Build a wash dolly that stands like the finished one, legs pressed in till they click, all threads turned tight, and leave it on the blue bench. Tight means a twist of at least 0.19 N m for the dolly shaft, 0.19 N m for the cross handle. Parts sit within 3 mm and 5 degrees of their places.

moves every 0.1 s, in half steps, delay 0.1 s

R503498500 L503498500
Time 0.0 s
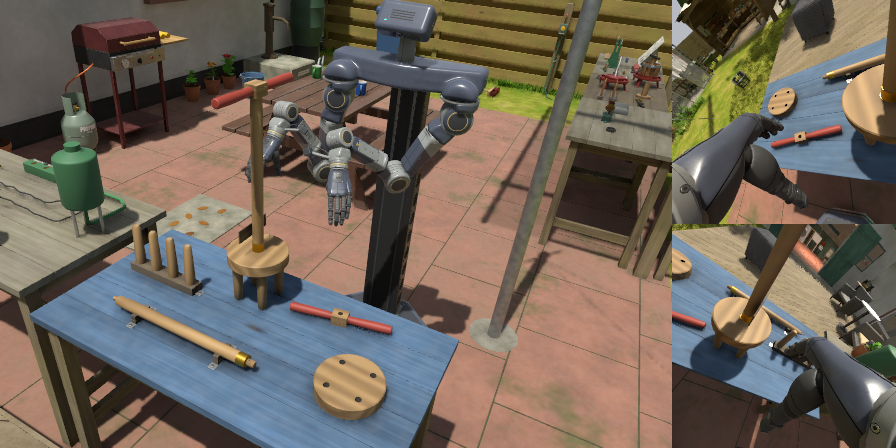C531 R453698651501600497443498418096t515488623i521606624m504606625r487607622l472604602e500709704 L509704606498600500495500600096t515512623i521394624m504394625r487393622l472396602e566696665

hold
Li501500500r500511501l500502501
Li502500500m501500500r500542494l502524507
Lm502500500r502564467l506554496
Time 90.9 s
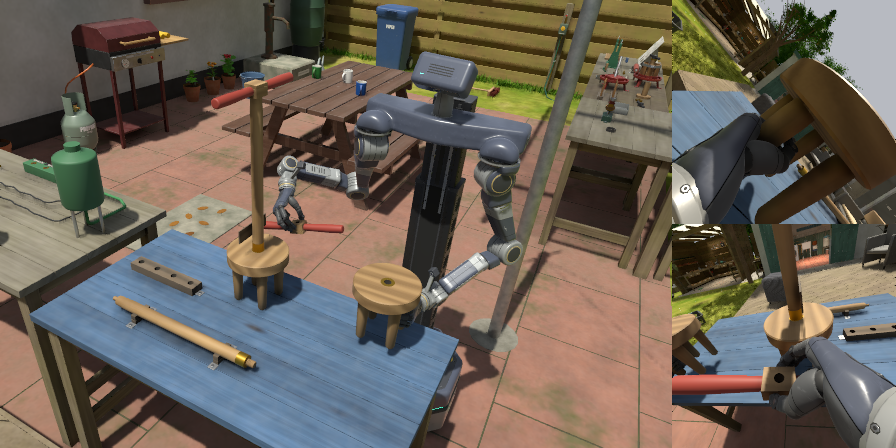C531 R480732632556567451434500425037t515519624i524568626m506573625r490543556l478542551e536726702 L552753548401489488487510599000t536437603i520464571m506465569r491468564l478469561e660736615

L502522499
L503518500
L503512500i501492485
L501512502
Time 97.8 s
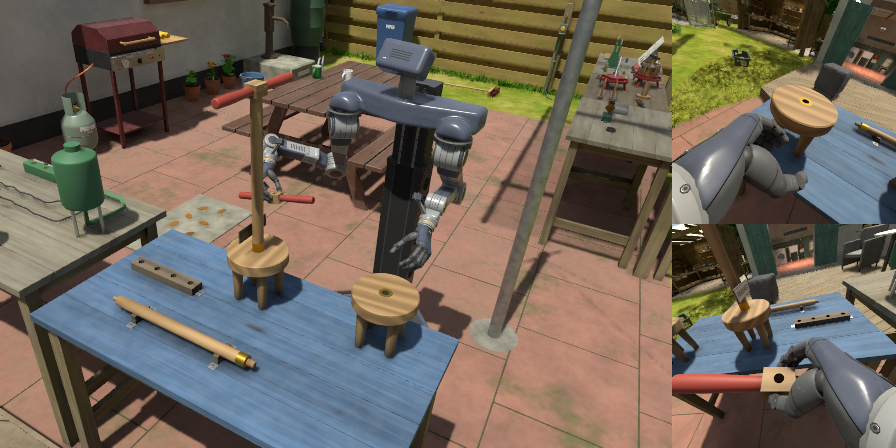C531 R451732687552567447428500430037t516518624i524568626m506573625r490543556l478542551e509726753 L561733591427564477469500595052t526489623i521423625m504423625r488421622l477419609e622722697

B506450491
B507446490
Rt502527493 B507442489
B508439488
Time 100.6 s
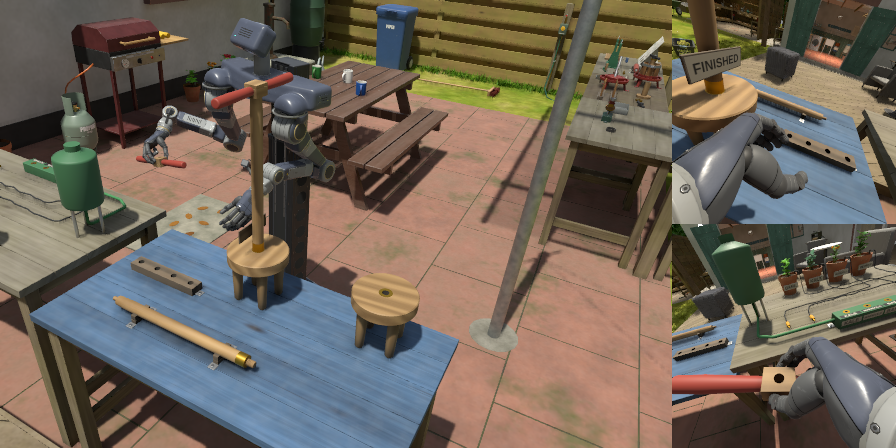C531 R323732751540567437416500446037t515518624i524568625m506573625r490543556l478542551e396726804 L413733636424565491489500599052t526489623i521423625m504423625r488421622l477419609e496722727

B528480491
B517488495
hold
hold
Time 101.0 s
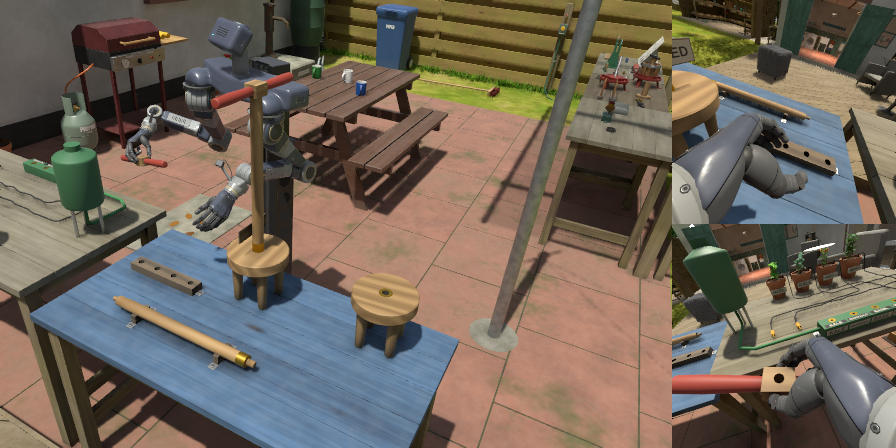C531 R307733751539567436415500448037t515518624i524568625m506573625r490543556l478542551e382726802 L394733634424565493491500600052t526489623i521423625m504423625r488421622l477419609e480721722

hold
hold
hold
hold
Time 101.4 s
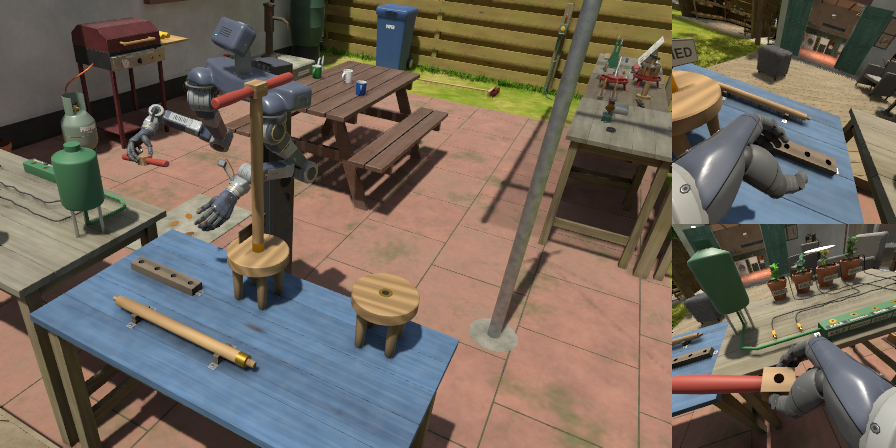C531 R309732752538567436415500448037t515518624i524568625m506573625r490543556l478542551e383726802 L396733634424564493491500600052t526489623i521423625m504423625r488421622l477419609e481722722

hold
hold
Ll504498499
Lt500501500i500498501m500499500l504497499
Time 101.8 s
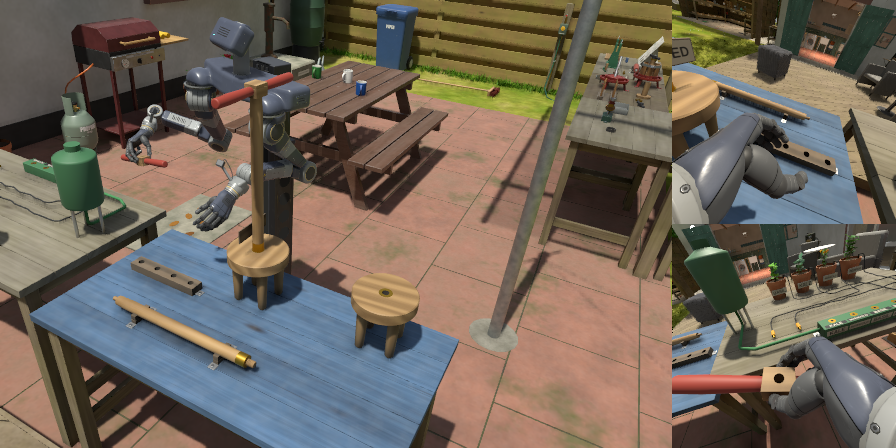C531 R309732751539567436415500448037t515518624i524568625m506573625r490543556l478542551e383726802 L395733634424565493491500600052t526489623i521423625m504423625r488421622l477419609e480722722

Lt497506502i500490502m500494501r500506498l504499499
Lt493514501i501482501m501485501r500525486l505513497
Lt490519500i502476498m502477500r501539463l504535484
Lt492517498i502484498m502477499r501532451l502540462
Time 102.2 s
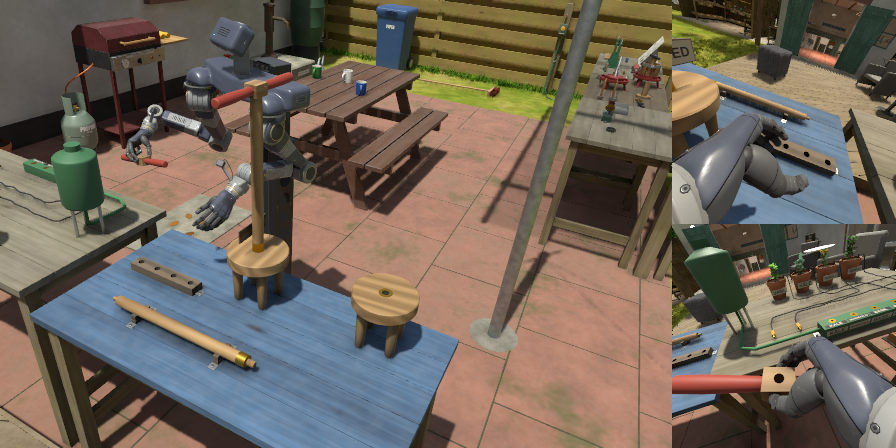C531 R309732751539567436415500448037t515518624i524568625m506573625r490543556l478542551e383726802 L395733634424564493491500600066t523496625i522413627m504416626r488429618l477423609e480722722

Li501489498r501515460l501526457
Lt498504499r501502483l502508470
hold
Lr501500498
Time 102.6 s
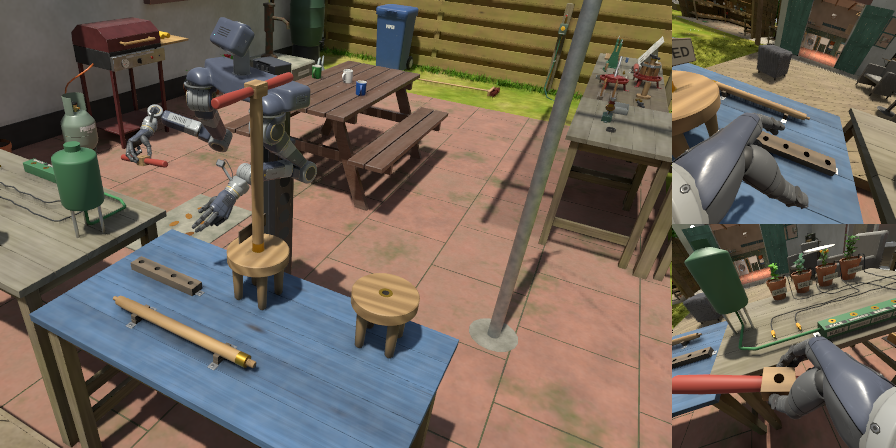C531 R309732751539567436415500448037t515518624i524568625m506573625r490543556l478542551e383726802 L395733634424564493491500600096t516512623i523394624m506394625r490461569l478463565e480722722

Ll501500498
hold
L502502496t500490502i500507501m500504500r500499498l500499497
L498506478498502491500t500483502i500515501m500512500
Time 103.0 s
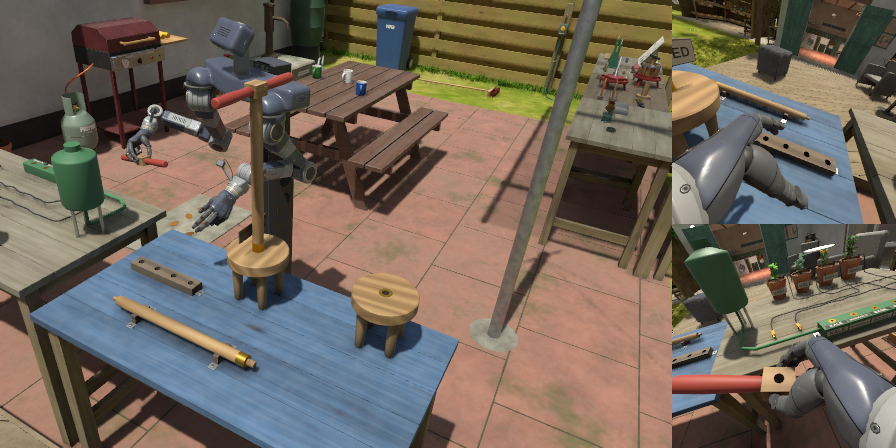C531 R309732751539567436415500448037t515518624i524568625m506573625r490543556l478542551e383726802 L395733634424564493491500600096t515512623i523394624m506394625r491461567l479462562e480722722

L497512457496504482500i500514501m500512500
L492518432496508472500t500494500i500506500m500512500
L489522415494510464500t500497499i500504500m500505500
L486520404492510458500m500505500
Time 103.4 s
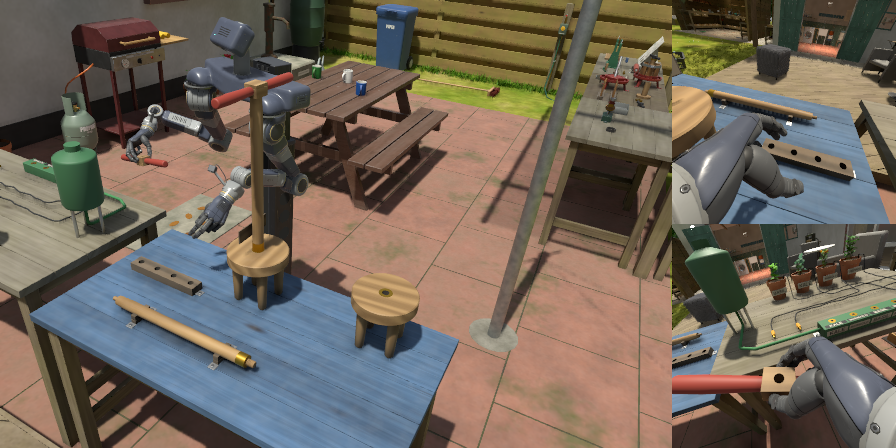C531 R309732752539567436415500448037t515518624i524568625m506573625r490543556l478542551e383726802 L394737622435576495496504600074t515497625i523409626m506408625r490460566l479461560e473731711

L485520403491512456500t500491500i500505500m500503500r500500499l500499499
L483518404491512456500t500499500i500501500m500502500r499500500l500499500
L483518404488510456500t500501500
L485518403487512457500r500500501
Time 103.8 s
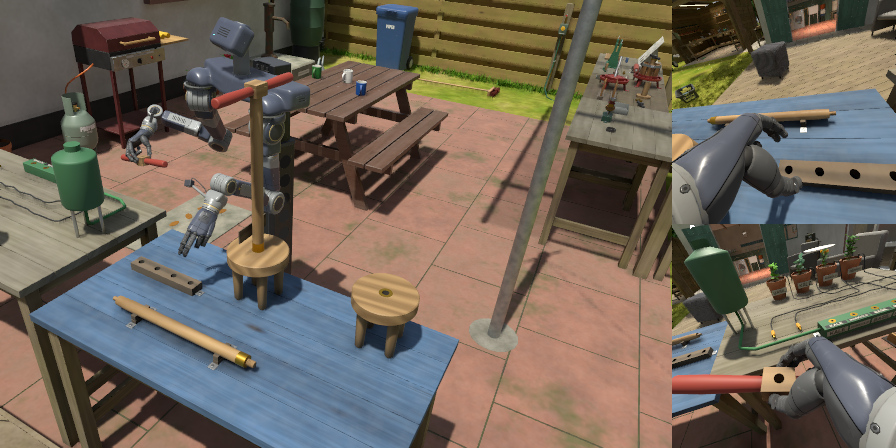C531 R308732751539567436415500448037t515518624i524568625m506573625r490543556l478542551e383726802 L391742601463593494507509599065t515492624i523412625m506411625r490460566l478461559e451740688

L486520404487512457500
L487520403487512457500l501501500
L489520405487512457500
L491524405485512458500
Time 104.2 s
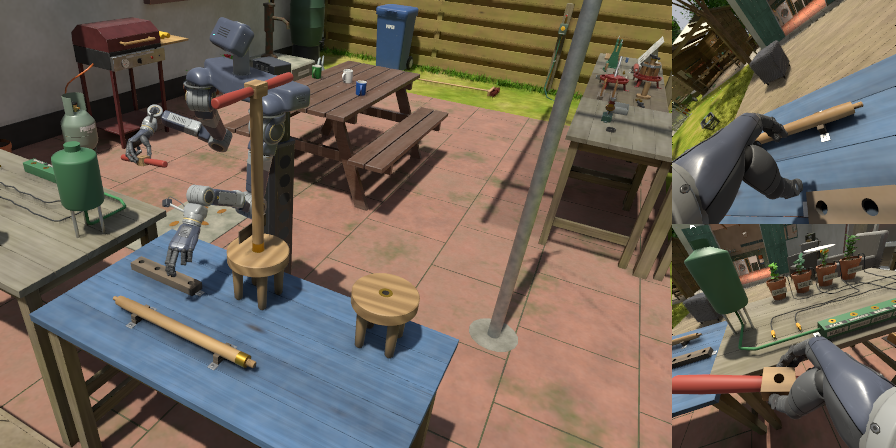C531 R308732751539567436415500448037t515518624i524568625m506573625r490543556l478542551e383726802 L389747579495599488521513597068t515495624i523412625m506411625r490460566l479461560e435738671

L493526404484512457500
L497530406484512457500
L501534410484514457500
L505540419485514458500
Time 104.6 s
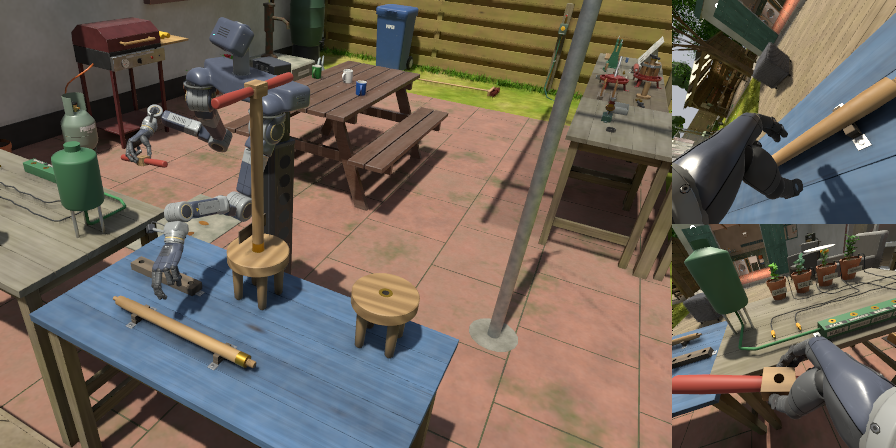C531 R308732751539567436415500448037t515518624i524568625m506573625r490543556l478542551e383726802 L389755555530592476537512592068t515495624i523412625m506411625r490460566l479461560e425730654

L512544432485514461500
L514540453486512470500
L515532473490508480500
L510516490
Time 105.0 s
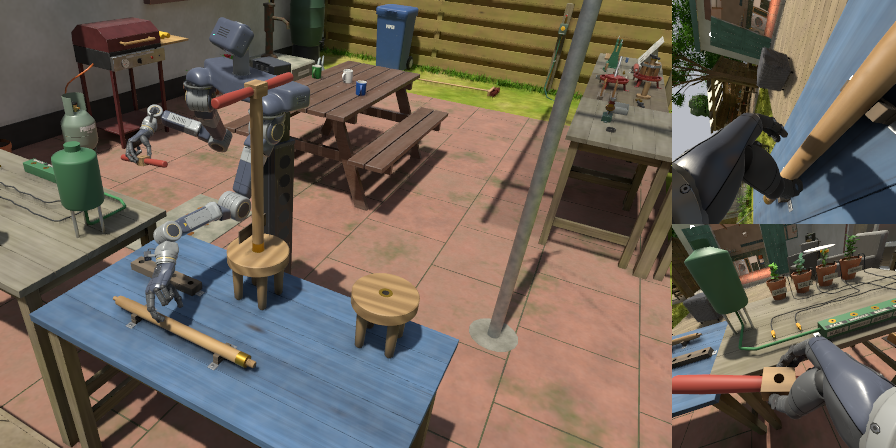C531 R309732751539567436415500448037t515518624i524568625m506573625r490543556l478542551e383726802 L392762543549580466546510588068t515495624i523412625m506411625r490460566l479461560e424726648

L504506499
hold
L501500502
hold
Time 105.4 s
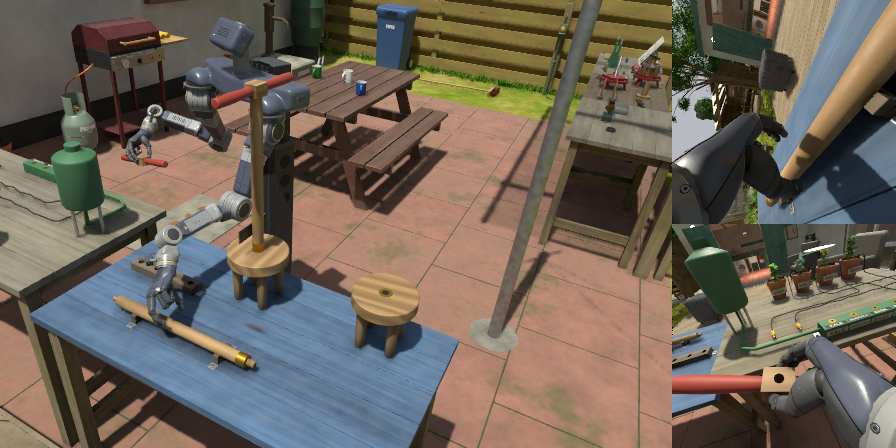C531 R309732751539567436415500448037t515518624i524568625m506573625r490543556l478542551e383726802 L393763543549580465547510588068t515495624i523412625m506411625r490460566l479461560e425726648

hold
hold
L501500502
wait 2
L501498502
hold
L506508498t500494500i500505500m500505500
Rt501527493 L517522489499500498500
L525534483t500494500m500505500
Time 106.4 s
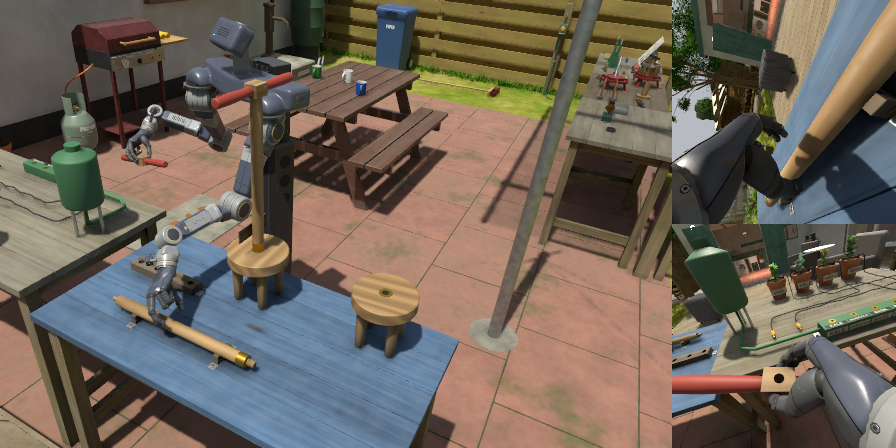C531 R309732751539567436415500448037t515518624i524568625m506573625r490543556l478542551e383726802 L393764543549580465547510588067t515494624i523412625m506412625r490460566l479461560e425727648

L528538483t500495500i500505500m500505500
L528536483t500496500i500505500m500505500
L523534484t500496500i500505500m500505500
L519524488t500496500i500505500m500505500
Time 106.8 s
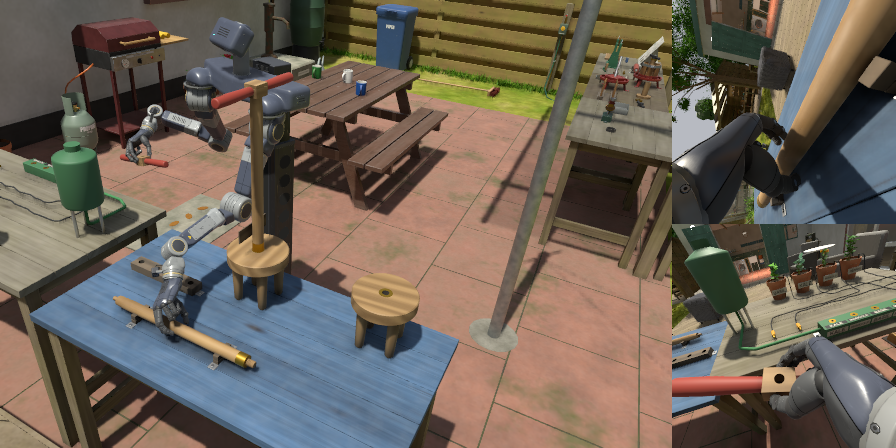C531 R309732751539567436415500448037t514518624i524568625m506573625r490543556l478542551e383726802 L398772539549579464547510588053t515487624i523419625m506419625r490460566l479461560e427726646

Lt500496500i500505500m500505500
L503500500t500496500i500505500m500505500
Rt504527493 Lt500496500i500505500m500505500
Lt500496500i500505500m500505500
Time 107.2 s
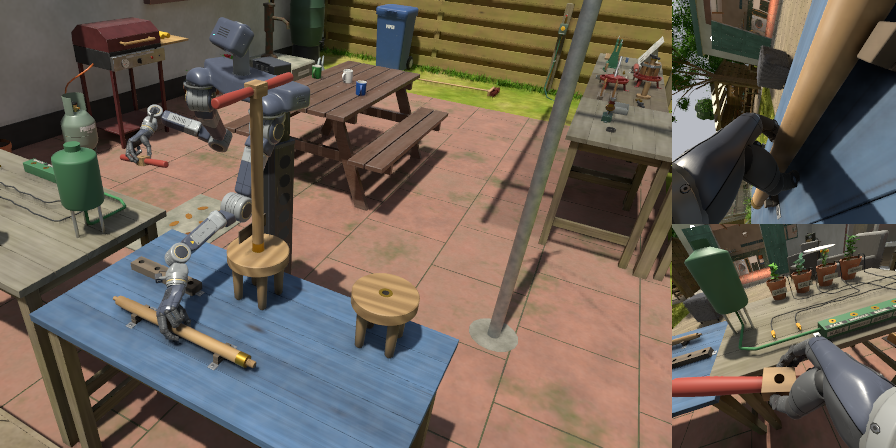C531 R309732751539567436415500448037t514518624i524568625m506573625r490543556l478542551e383726802 L400775537549579464547510588042t515482624i523425625m506425625r490460566l479461560e427726645

Lt500496500i500505500m500505500
Lt500496500i500505500m500505500
Lt500496500i500505500m500505500
Lt500496500i500505500m500501500
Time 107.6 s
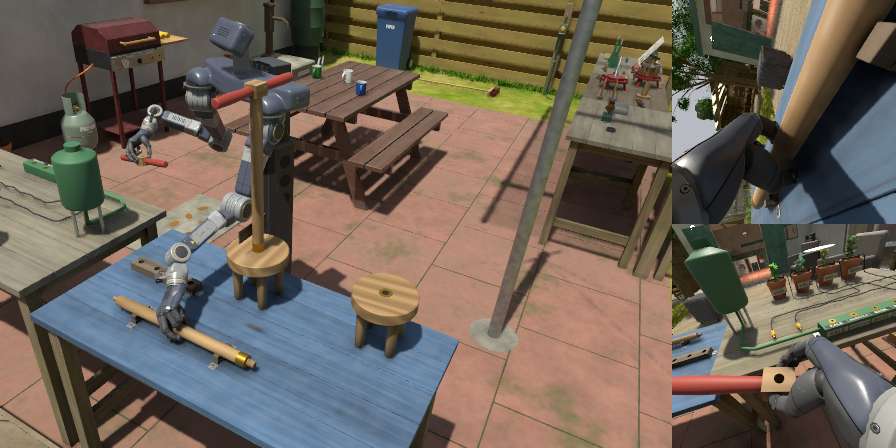C531 R309732751539567436415500448037t515518624i524568625m506573625r490543556l478542551e383726802 L400775537549579464547511588032t515478624i523431625m506431626r490460566l479461560e427726645

Lt499496500i500505500
Lt499496500i500505500
Lt500496500i500505500
Lt500501500i500506500
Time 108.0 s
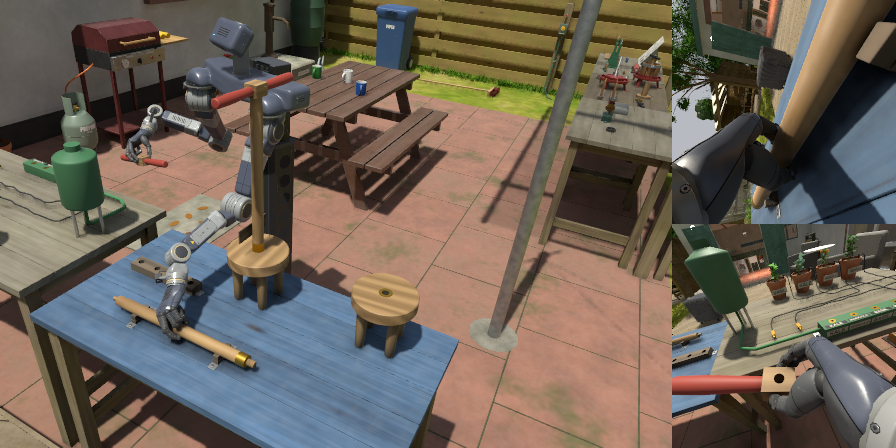C531 R309732751539567436415500448037t515518624i524568625m506573625r490543556l478542551e383726802 L400775538549579464547510588024t515474624i523438626m506431626r490460566l479461560e427726645

Lt501493498i500504498m500505498r500500499
Lt502479494i499509496m500511496r500500497l500500498
L501488502t503466487i498514494m499516494
L501466502t503465485i497515494m499517493r500500497l501500497
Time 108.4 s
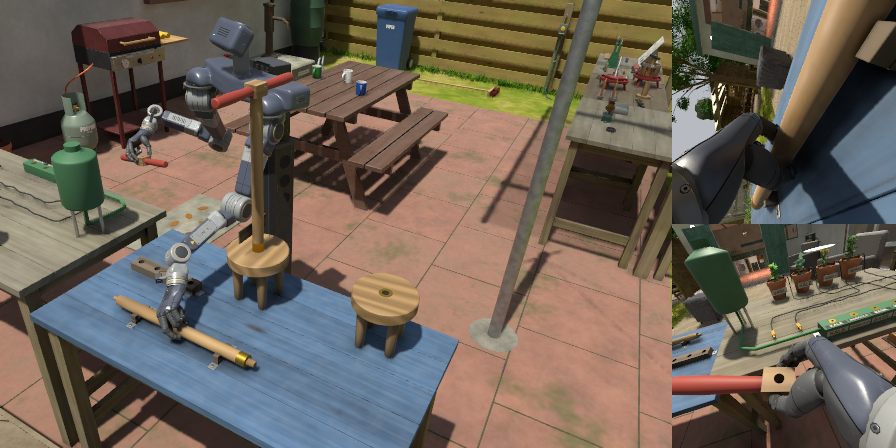C531 R309732751539567436415500448037t515518624i524568625m506573625r490543556l478542551e383726802 L400776538549579464547510588020t516472624i524441625m506433625r490460565l479461559e427726645

L500448500i497515494m499518493r500500497
L500440500r500500497l501499497
L498434504496504508500t501479491i498512496m499513494r500500497
L495424509489508521500t499480491r500499497l500500498
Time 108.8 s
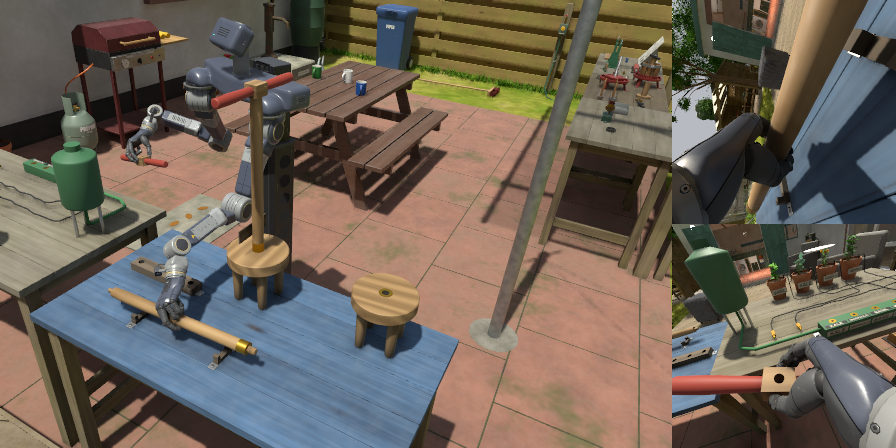C531 R309732751539567436415500448037t515518624i524568625m506573625r490543556l478542551e383726802 L400767538549579464547510588001t518460620i523447622m506440623r490459561l480461556e427726646

L490418520485512532500t499479491l500500498
L481412530481514540500t499478490m500510495r500499498l500500498
L473414539477516546500i498511495m500509496r499499498l500499498
L467422546477518546500
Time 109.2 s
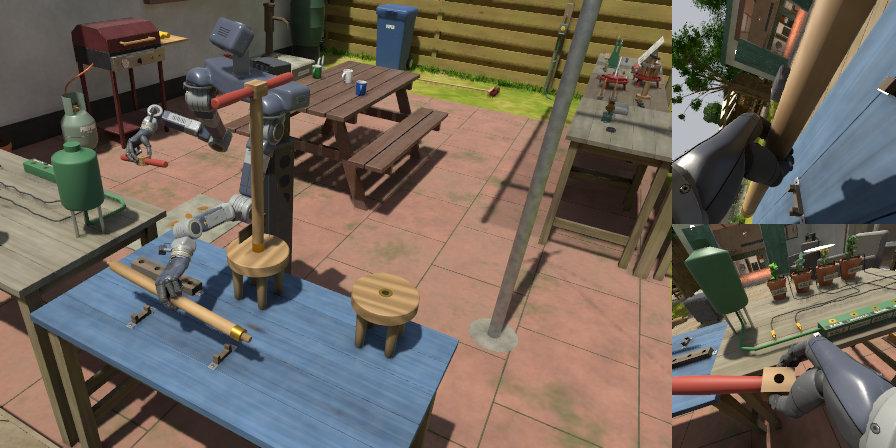C531 R309732751539567436415500448037t515518624i524568625m506573625r490543556l478542551e383726802 L397750541527583452550531581001t518461621i522448623m505443622r490458558l479460553e432732654

L464432548479516547500
L464438551482516548500t498478490m500507496r500500498l500499499
L466444557482518548500
L470448559483518549500
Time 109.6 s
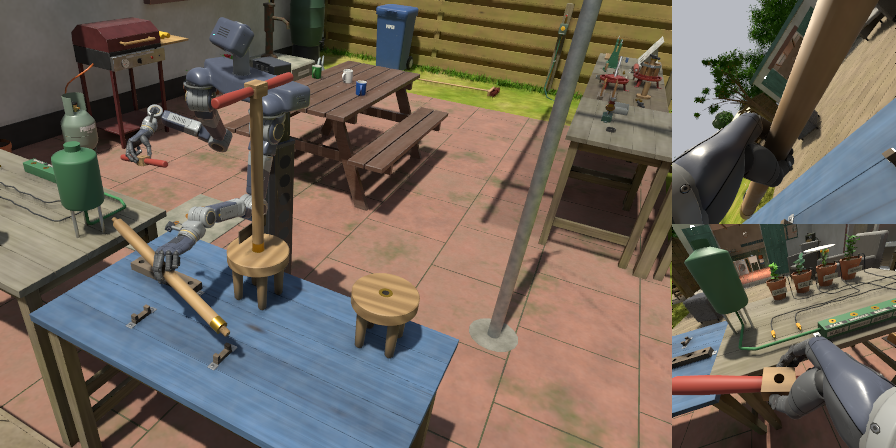C531 R309732751539567436415500448037t515518624i524568625m506573625r490543556l478542551e383726802 L387735551491578438543560568000t518460621i522448622m505444622r490456557l479459552e438737665

L474454561487518548500
L477456564489518547500
L485462555492514542500
L494474538495510529500
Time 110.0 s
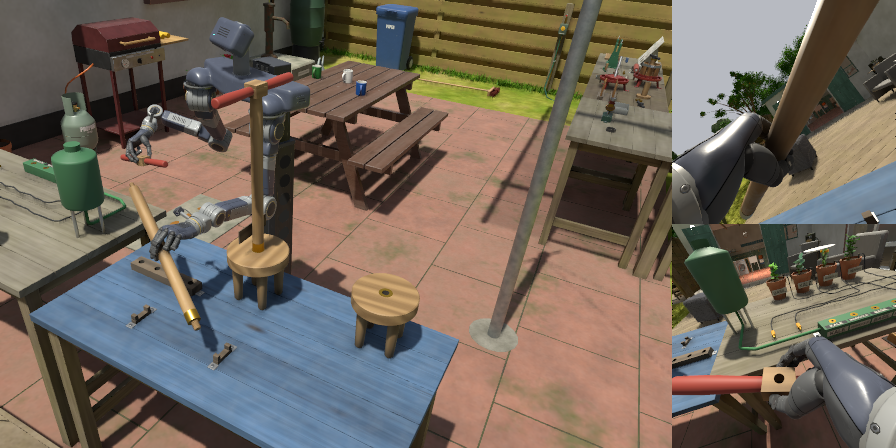C531 R309732751539567436415500448037t515518624i524568625m506573625r490543556l478542551e383726802 L379724565456560433525580555000t517460621i522449622m506444622r490456556l478459551e446740676

L498482527498508520500t497478490i499508497m500506497l500499500
L499484524500508516500
L499486524500508516500
L501486524500508516500e519500508
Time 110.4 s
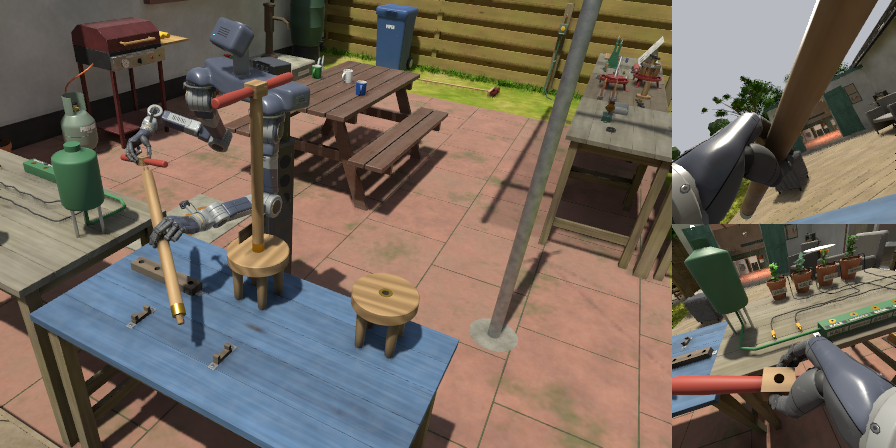C531 R309732751539567436415500448037t515518624i524568625m506573625r490543556l478542551e383726802 L377719572442549435514585551000t517460621i523449622m506444622r490456556l478458551e450740681

L506484531504508518500e518500516
L513474546510512525500
L519466559512518531500t496477489
L525462561515520529500
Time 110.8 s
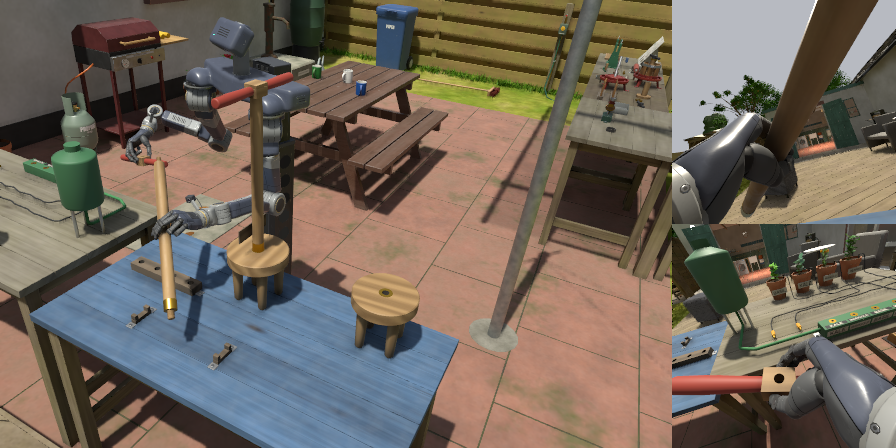C531 R309732751539567436415500448037t515518624i524568625m506573625r490543556l478542551e383726802 L378715579431541441504584554000t517461621i523449622m506444622r490456556l478458551e452740686

L536462556520520520500
L542468551527520512500
L551468549537520504500
L558464548544522498500
